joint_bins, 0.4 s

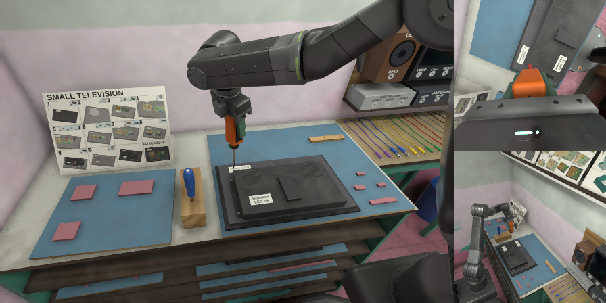R joints -49 40 67 -12 78 114, 510 347 257, 10 -19 -98, -88 -47 0, 42. Torso joints 474. Base. Camera -12 459 637, 74 -12 -66, -16 -99 0

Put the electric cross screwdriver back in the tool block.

111 163 63 137 170 196 74 128 128 128 128
